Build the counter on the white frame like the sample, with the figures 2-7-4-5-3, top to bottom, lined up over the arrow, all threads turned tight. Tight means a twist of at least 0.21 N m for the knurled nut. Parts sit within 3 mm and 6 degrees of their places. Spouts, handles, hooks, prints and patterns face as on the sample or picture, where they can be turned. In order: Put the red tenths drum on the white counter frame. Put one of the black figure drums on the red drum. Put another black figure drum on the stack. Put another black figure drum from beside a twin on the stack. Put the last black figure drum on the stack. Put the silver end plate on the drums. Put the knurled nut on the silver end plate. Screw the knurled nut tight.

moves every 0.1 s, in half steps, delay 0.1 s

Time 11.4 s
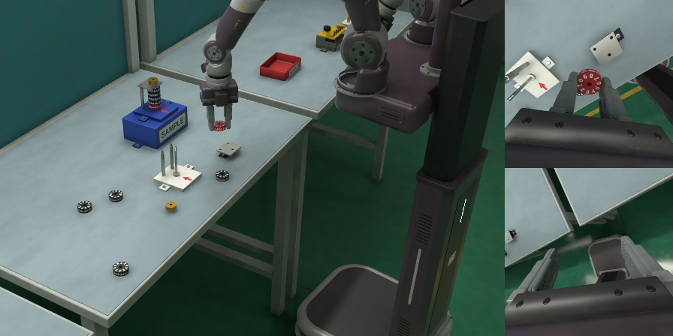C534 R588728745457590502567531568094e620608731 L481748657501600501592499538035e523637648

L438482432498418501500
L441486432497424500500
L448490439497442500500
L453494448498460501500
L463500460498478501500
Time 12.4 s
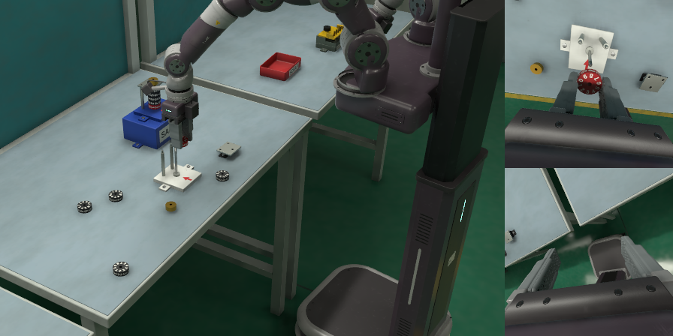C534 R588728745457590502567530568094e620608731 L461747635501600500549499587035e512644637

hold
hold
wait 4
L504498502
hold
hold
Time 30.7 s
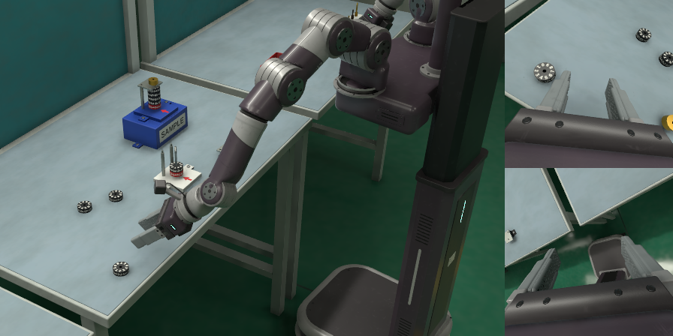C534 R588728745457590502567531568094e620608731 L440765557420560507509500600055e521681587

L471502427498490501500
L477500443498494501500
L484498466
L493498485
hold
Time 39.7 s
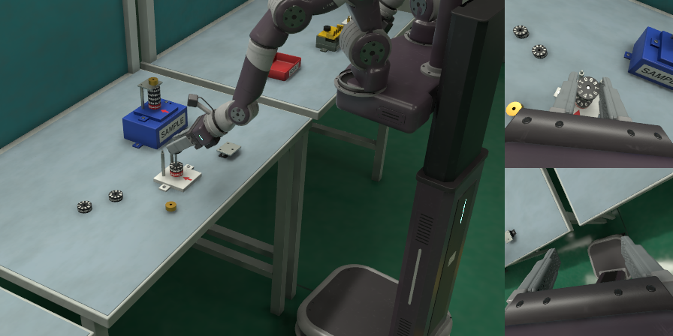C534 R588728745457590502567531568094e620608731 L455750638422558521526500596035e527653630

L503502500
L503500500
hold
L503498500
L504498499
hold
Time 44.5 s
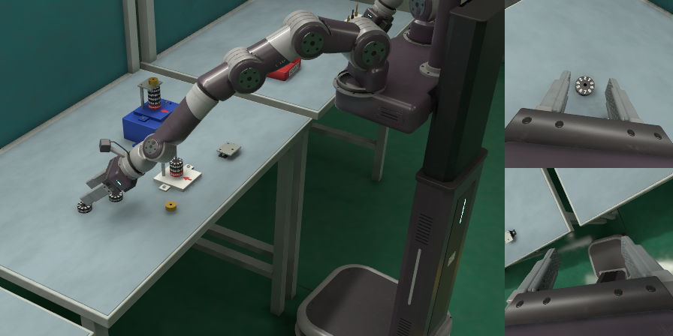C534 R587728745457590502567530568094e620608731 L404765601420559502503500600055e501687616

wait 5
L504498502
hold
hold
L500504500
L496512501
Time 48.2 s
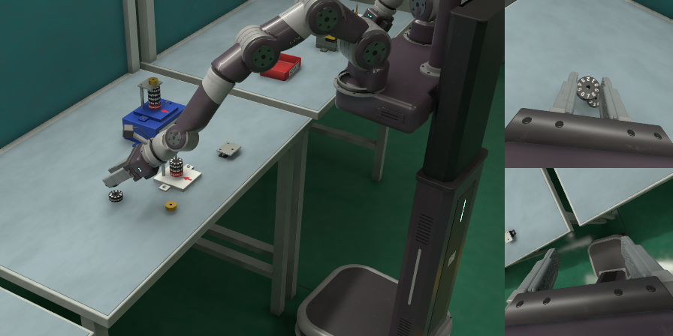C534 R588728745457590502567530568094e620608731 L423755609420558515519501598035e511668616

L588470538502526499500
L588470540503528500500
L589472542503528500500
Re502500499 L586474545500528500500e525454492
Re503500497 L580476547500528500500e522458494
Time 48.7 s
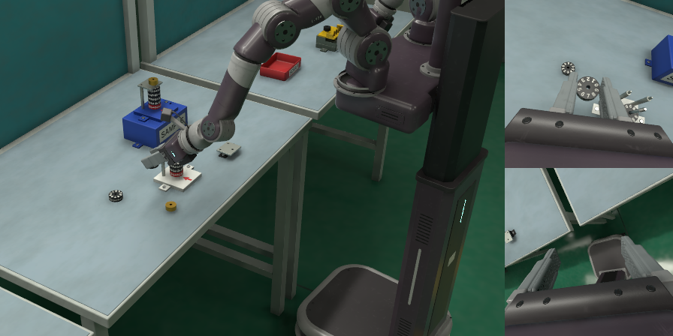C534 R588728745457590502567530568094e620608731 L447747620426558533541501591035e520653614

Re503500497 L569482546502526499500e521470500
L555488542502522499500
L541490536502516499500
L529494530502510499500
L520496523500508500500
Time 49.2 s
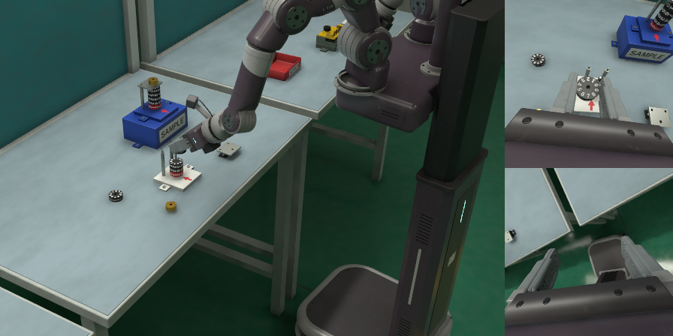C534 R588728745457590502567530568094e621608730 L460744630433559545556500583035e525648616

L513498515500506500500
L509498511
L505498509500502500500
hold
hold
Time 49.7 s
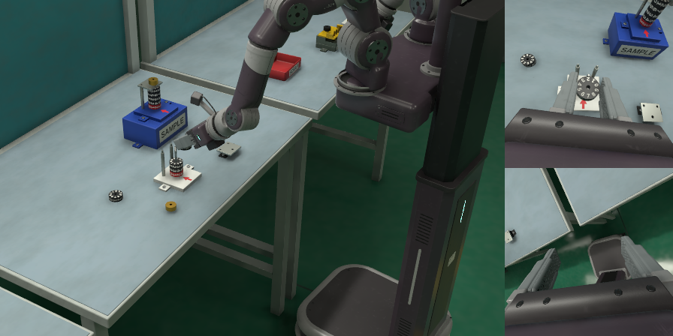C534 R588728745457590502567530568094e621608730 L462744633434559548559500581035e525647617

L503498500
hold
L501498502
L495500507
L486500512
L480500517
L479502518
L482504516
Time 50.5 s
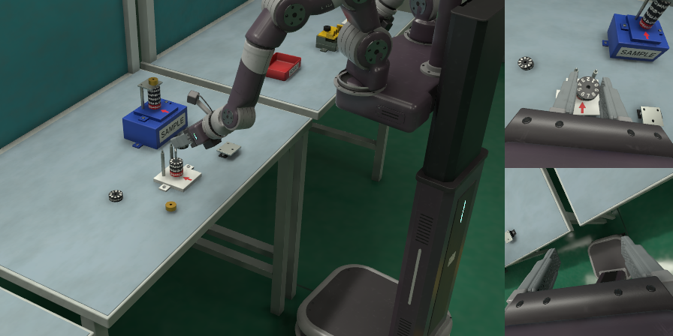C534 R588728745457590502567530568094e621608730 L458745636435559548559500581035e523648619

L486504512
L492504507
L498506501
L501506502
L501508502
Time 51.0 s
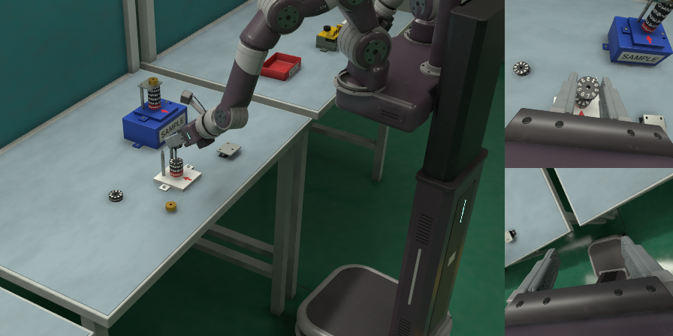C534 R588728745457590502567530568094e621608730 L455747638434559548559500581035e521650620

L503510500
L503510500
L503510500
L503510500
L503508500
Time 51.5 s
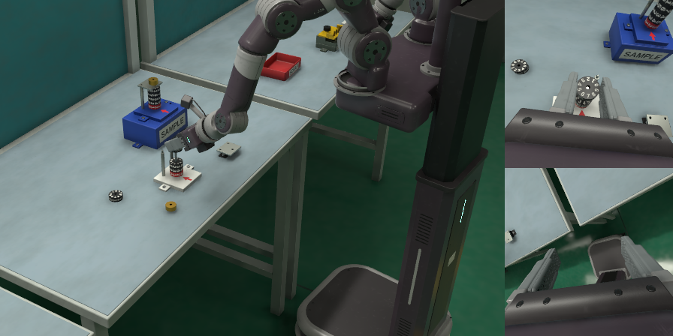C534 R588728745457590502567530568094e621608730 L455750638434558548559500581035e520653620

L503506500
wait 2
L503498500
hold
L503500500
L503508500
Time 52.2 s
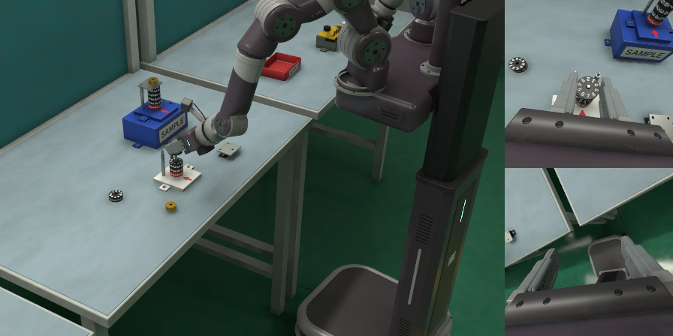C534 R588728745457590502567530568094e621608730 L455751638434559548559500581035e520655620

L503520500
L503526500
L503528500
L503520500
L503512500
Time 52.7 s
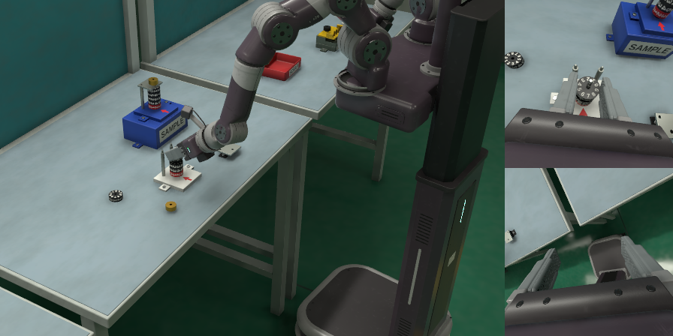C534 R588728745457590502567530568094e621608730 L455758638434558548559500581035e518661619

hold
hold
hold
L503502500499500498517
hold
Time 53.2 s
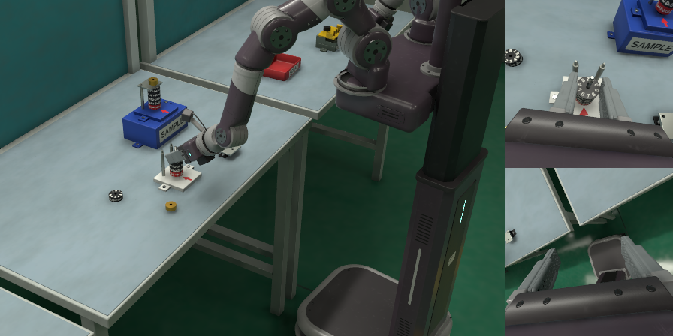C534 R588728745457590502567530568094e621608730 L455759638434558548559500581035e518661619

hold
hold
L503496500
L509492495500498500500
L516490488500496500500
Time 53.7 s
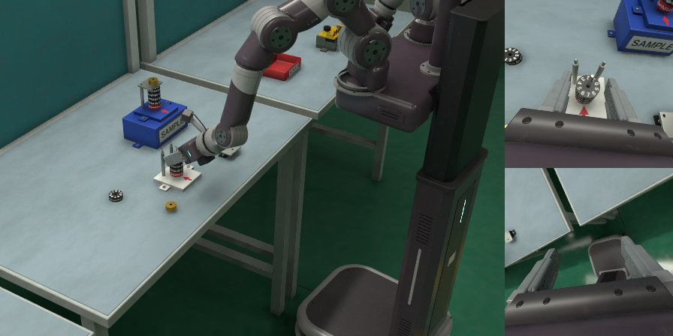C534 R588728745457590502567530568094e621608730 L456759637434559547558500581052e518660619

L526482472500492500500
L530476458499490498500
L510474454497490497500
L485476455499492496500
L449482459500498497500
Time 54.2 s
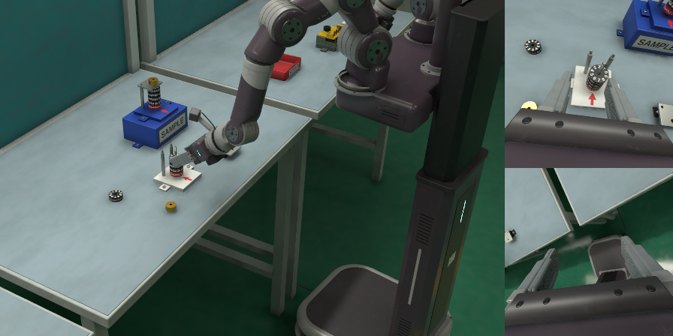C534 R588728745457590502567530568094e621608730 L459753627432560541551500586052e522654614

L423492463499504498500
L413508467500508500500
L410522469501508502503
L413534470500508503500
L420540471501506504500
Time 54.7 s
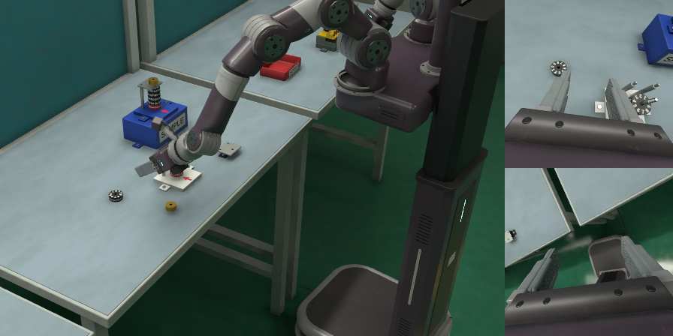C534 R588728745457590502567531568094e621608730 L435757617435560546557499582055e511667609

L431540475501504504500
L445534479500502503500
L463524487
L481514493
L492504497
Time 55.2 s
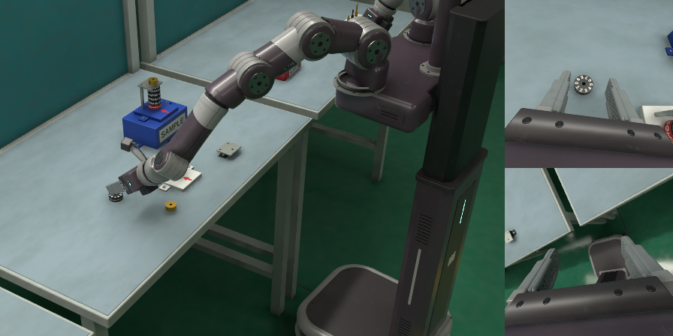C534 R588728745457590502567530568094e621608730 L422766612435559548559499580055e506685606

hold
hold
hold
L497504503
L494512505
L491522508
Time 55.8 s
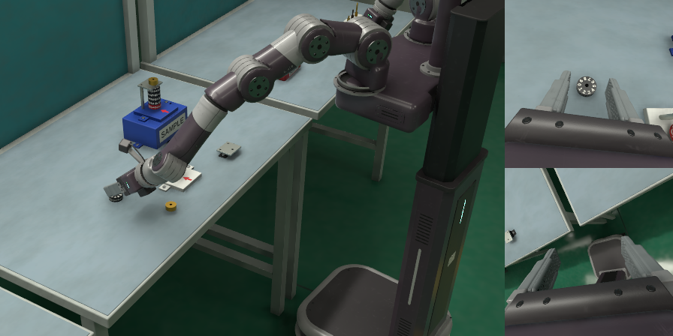C534 R588728745457590502567530568094e621608730 L421767613435559548559499581055e505687607

L489526509
L492522509
L495512507
L498504504
hold
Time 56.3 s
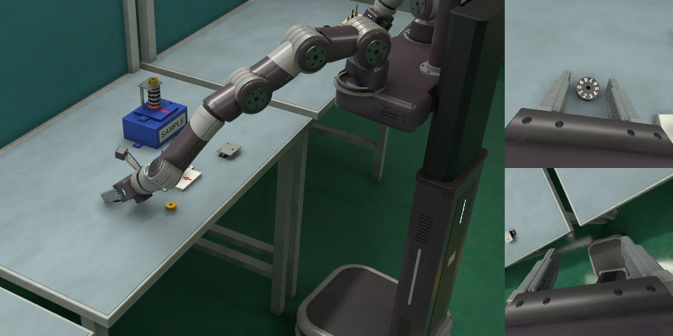C534 R588728745457590502567530568094e621608730 L418773615435559548559500581055e505694608

L503498500
L503498500500500500460
L503498500500500500460
L503498500500500500460
L503498500500500500490
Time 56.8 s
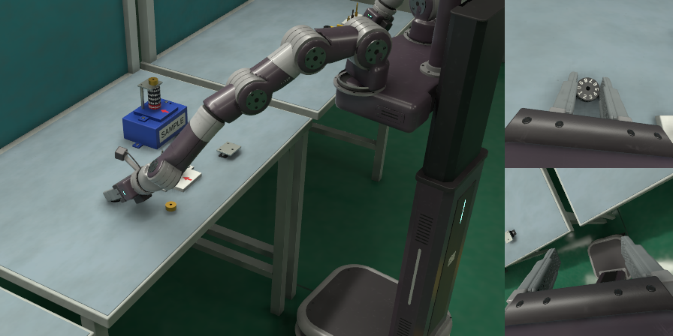C534 R588728745457590502567530568094e621608730 L418773615435559548559500581035e505695608

L503498500498500501490
L503498500498500501490
hold
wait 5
L504488502
L507476502
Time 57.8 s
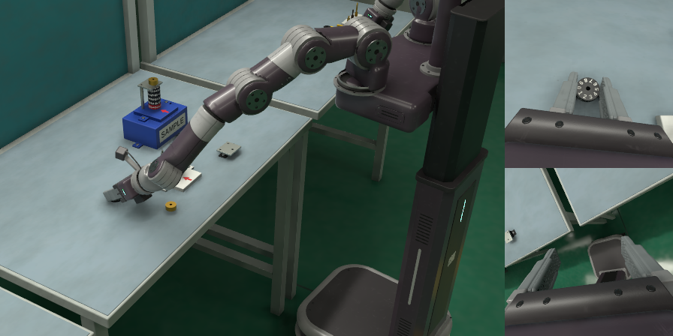C534 R588728745457590502567530568094e621608730 L418772615435559547559500581035e505693608

L517456507
L530444514502498499500
L547438523502490499500
L560438530500484500500
L567442532500480500500
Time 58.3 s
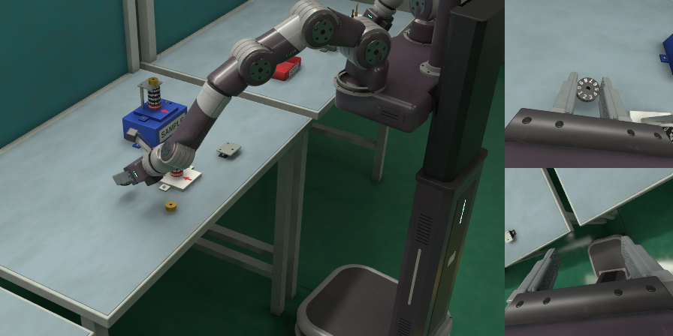C534 R588728745457590502567530568094e621608730 L428758619431559542552500585035e509671612

L571446534502480499500
L575452535502480499500
L577456537500480500500
L577460537500480500500
L574464534500482500500
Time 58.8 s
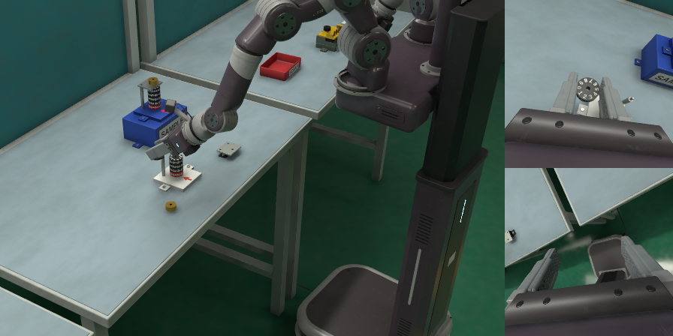C534 R588728745457590502567530568094e621608730 L448746628424559527534500594035e523651622

L564472532500486500500
L553482528502492499500
L541494520
L529502515
L519508510
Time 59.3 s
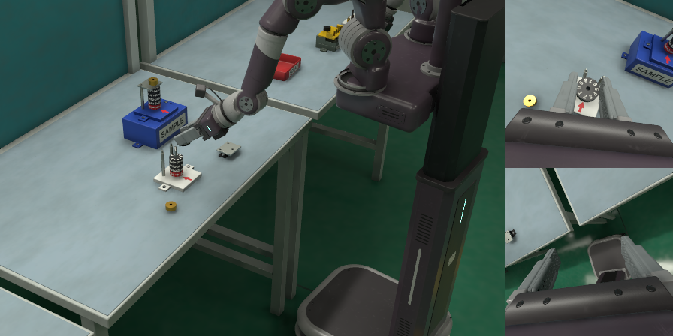C534 R588728745457590502567530568094e621608730 L462742634422559522527500596035e532644628

L510508505
L505508503
L501506502
hold
hold
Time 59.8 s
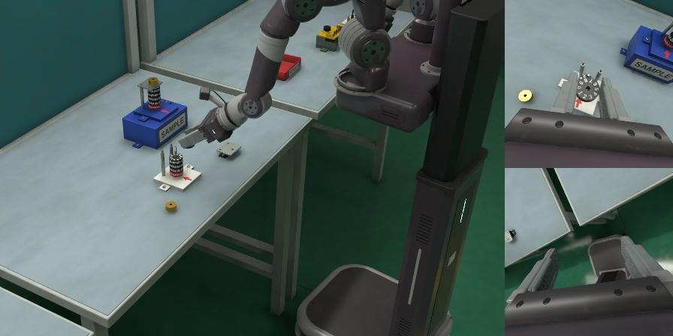C534 R588728745457590502567530568094e621608730 L463744635422559522527500596035e532646628

hold
L493498504
L484500506
L477502510498500501500
L471502509
L477504507
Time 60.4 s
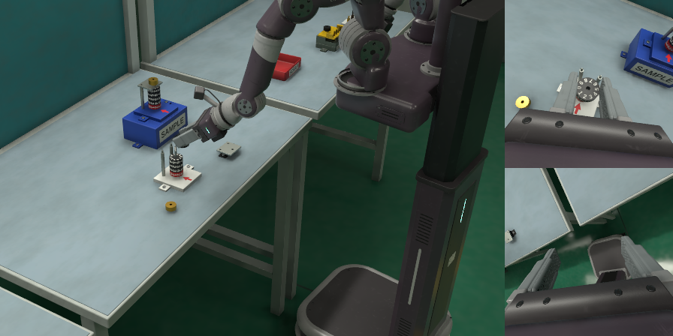C534 R588728745457590502567530568094e621608730 L457745637422559522527500596035e529647630

L484504506500498500500
L490502504
L496504501
L500506500
L503508500
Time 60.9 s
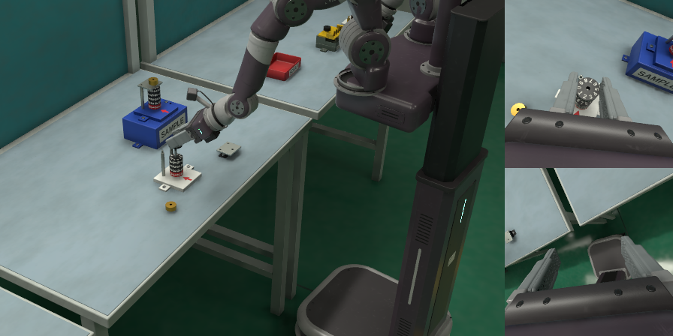C534 R588728745457590502567530568094e621608730 L455747638422559521526500597035e527650630

L503508500
L503510500
L503510500
L503510500
L503510500
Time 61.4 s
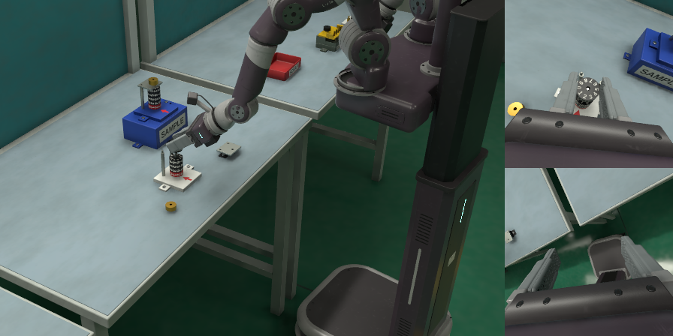C534 R588728745457590502567530568094e621608730 L455750638422559521526500597035e526652630

L503508500
hold
hold
hold
L503504500
L503512500
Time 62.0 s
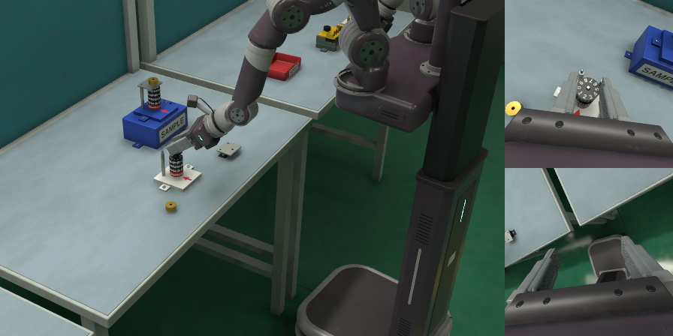C534 R588728745457590502567530568094e621608730 L455752638422559521526500597035e526654630

L503516500
L503516500
L503512500
L503506500
L503502500
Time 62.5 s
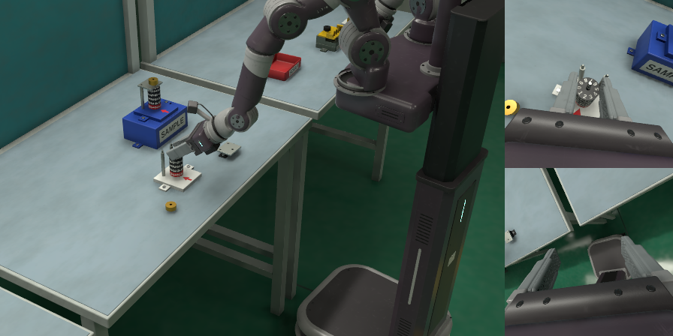C534 R588728745457590502567530568094e621608730 L455755638422558521526500597035e524657630

hold
hold
L503502500500500500517
hold
L500500500
hold
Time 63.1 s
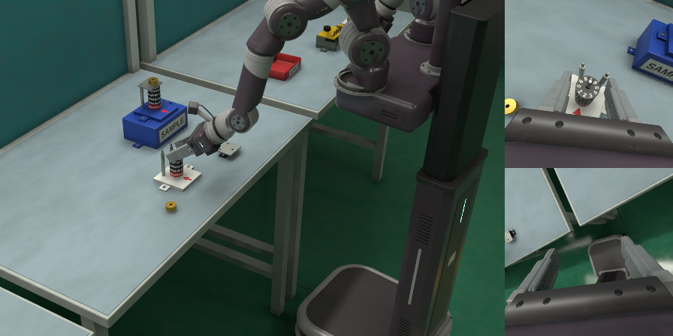C534 R588728745457590502567530568094e621608730 L455756638422558521526500597052e524658630

L506494500
L513486500
L526480506499502496500
L544478520498504491500
L556486534495506485500
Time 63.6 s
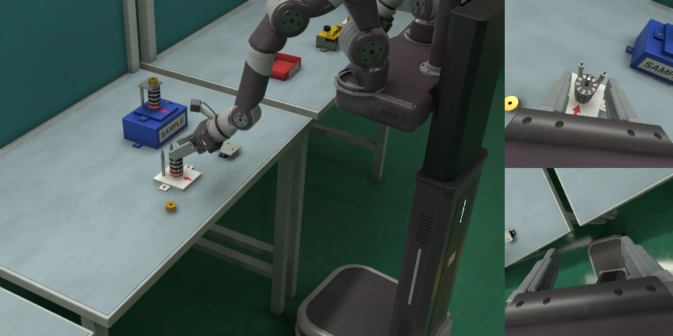C534 R588728745457590502567530568094e621608730 L459753639423560521527500596052e528652631

L559500544492508475500
L557512548491510471510
L554518551489512469500
L551522553489512469520
L549524553489514469500
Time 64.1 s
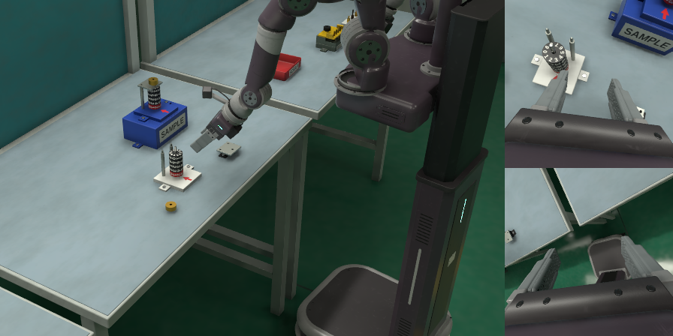C534 R588728745457590502567530568094e621608730 L474755651442578521535501594072e531644640

L549526550488514471504
L547526552488514471500
L546526550489514475500e496504538
L541524547491516481500e503512534
L533520538494514487500
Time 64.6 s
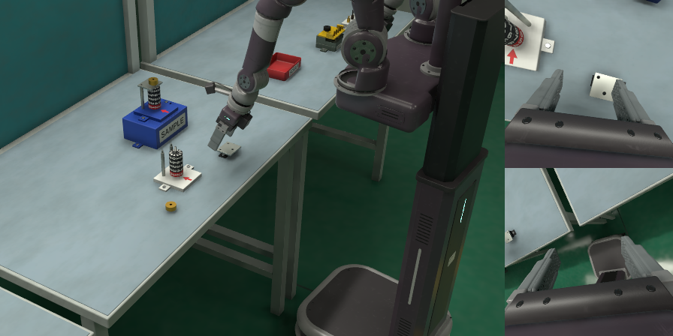C534 R588728745457590502567530568094e621608730 L486763666466592518547500588076e530645650

L522512526498510494500
L512506514
L505502506500502500500
hold
hold
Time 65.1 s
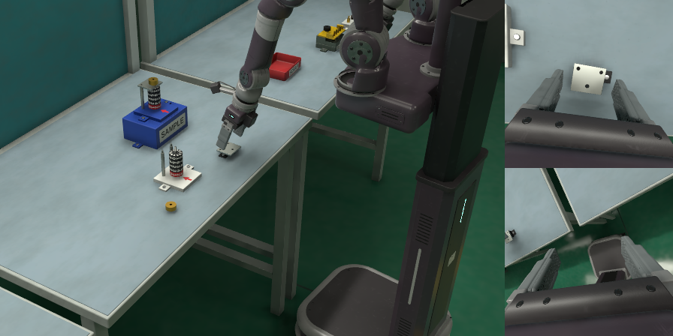C534 R588728745457590502567530568094e621608730 L490765671471594517553501585076e531646653

hold
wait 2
L500500497
hold
L499498498
hold
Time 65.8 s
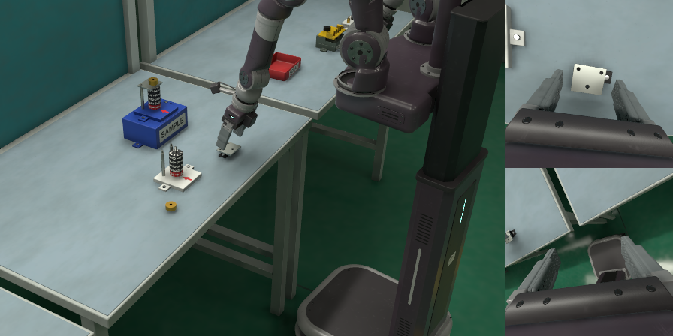C534 R588728745457590502567530568094e621608730 L490765671471594518553500585076e530646653

hold
L501506502
L498514504
L494524505
L492528507503500500500
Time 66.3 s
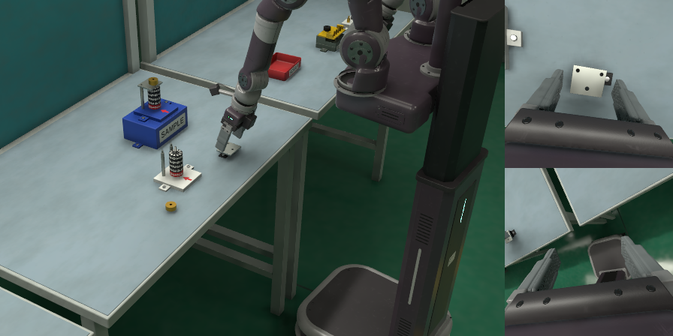C534 R588728745457590502567531568094e621608730 L489769671471594517553500585076e529650654

L495524504
L497516500
L500506500
hold
hold
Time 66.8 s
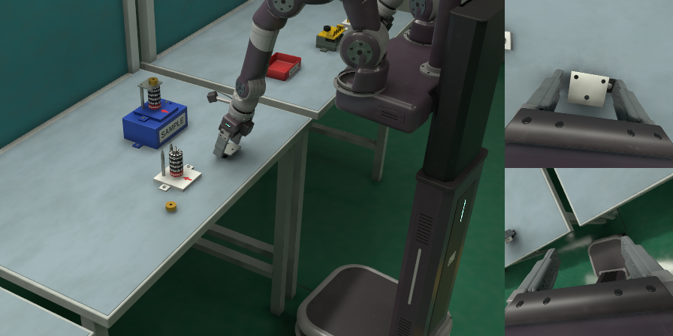C534 R588728745457590502567530568094e621608730 L488773672471594519553499585076e527653654

L502500499498500501460
L502500499500500500460
L500498500500500500460
L500498500500500500490
L500498500500500500490
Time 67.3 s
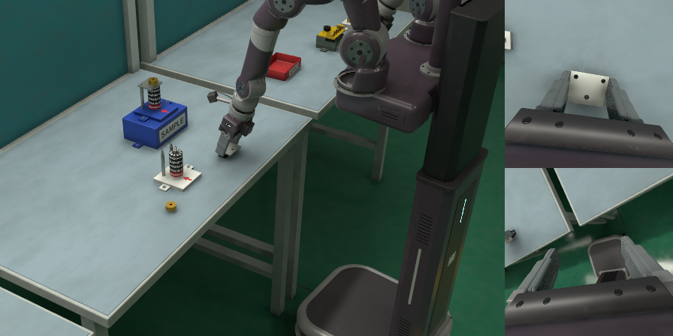C534 R588728745457590502567530568094e621608730 L488773672471594518553500585055e528654654

L502498499500500500490
hold
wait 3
L502488499
L499476496500498500500
L493460480500496500500
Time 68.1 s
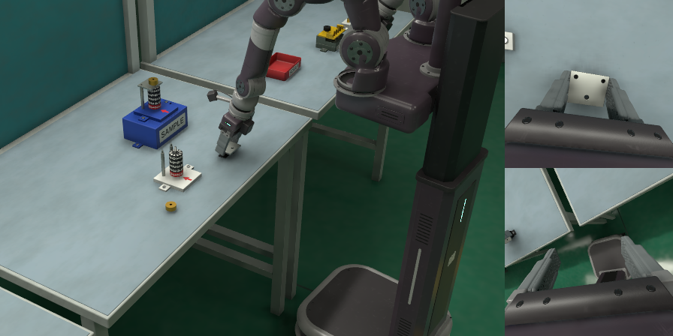C534 R588728745457590502567530568094e621608730 L488770672471594518552500585055e528651654

L484446463500494500500
L474442443500494500500
L467446425500494500500
L461454418
L458460415497496500500
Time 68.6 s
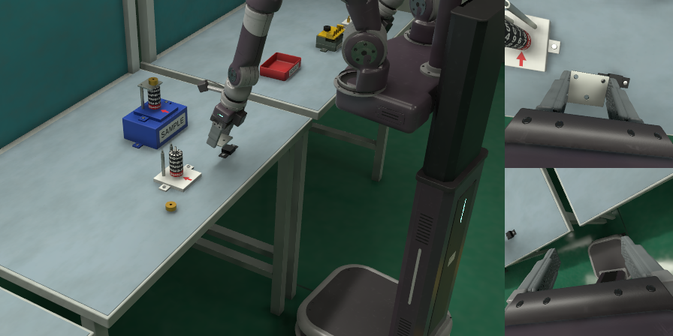C534 R588728745457590502567531568094e621608730 L479755653470594517548499588055e521637643

L454464413498496501500
L451466418
L449472435
L451478452
L458486473
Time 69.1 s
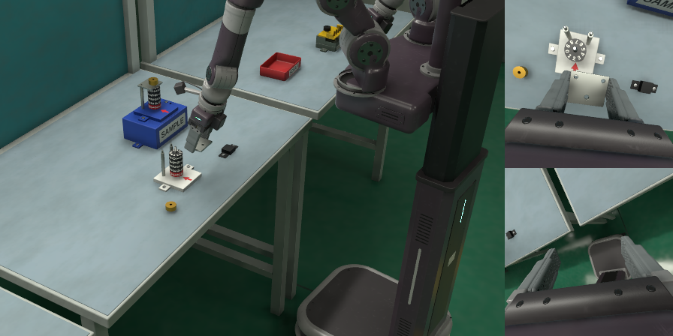C534 R588728745457590502567531568094e621608730 L467748636470594517547500588055e512630630

L467492489498502501500
L473494499
L483496504500502500500
L490498504500502500500
L494498502
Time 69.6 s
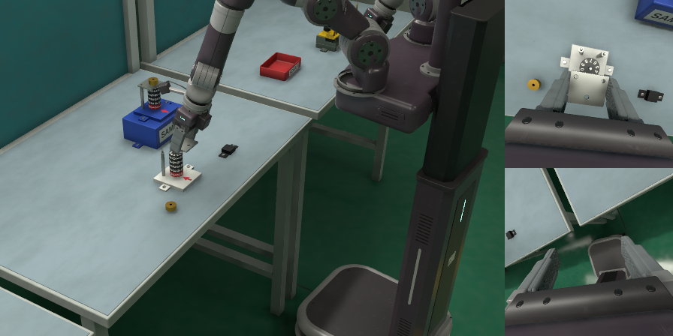C534 R588728745457590502567530568094e621608730 L460748635470594517548500587055e508632630

L497496503
hold
hold
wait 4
L504496502
hold
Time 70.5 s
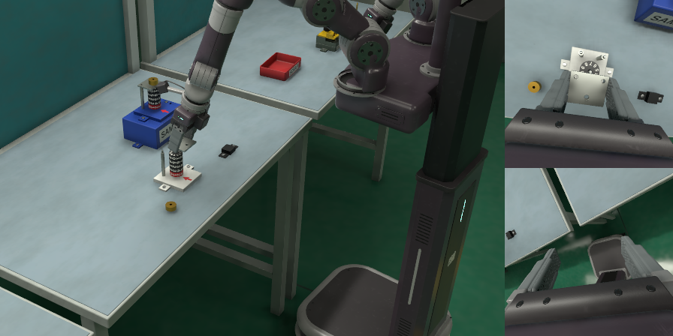C534 R588728745457590502567530568094e621608730 L460748635470594517548500587055e508631630

L503498500
hold
hold
L494498505
L485500510
L478502517
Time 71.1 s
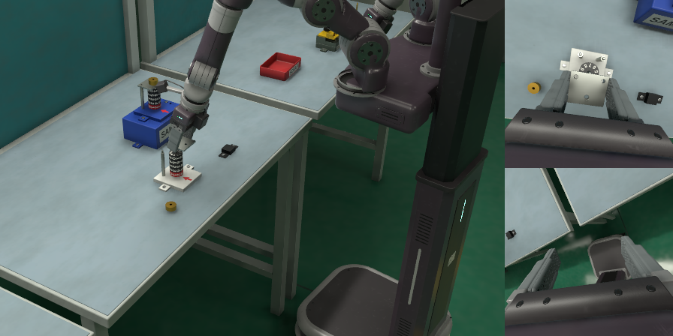C534 R588728745457590502567530568094e621608730 L458748637470594517548500587055e507632631

L472502519
L476504515
L484506512
L491506508
L497504503
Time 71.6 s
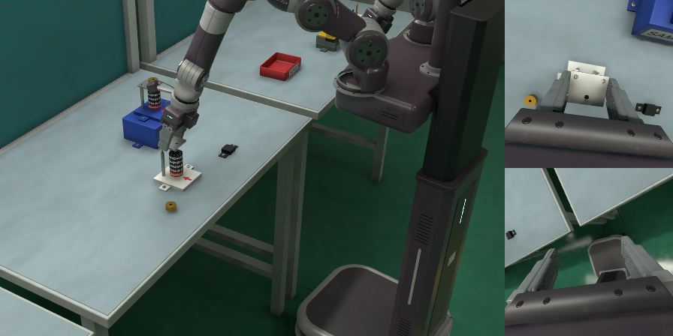C534 R588728745457590502567530568094e621608730 L452750640470594517548500587055e504636633

hold
hold
L503498500
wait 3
L500498500
hold
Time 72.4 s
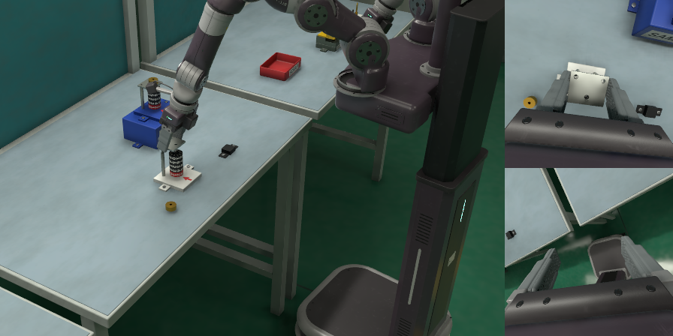C534 R588728745457590502567530568094e621608730 L452751640470594517548500587055e504637633

L502500499
L502504499
L503506500
L503508500
L503510500
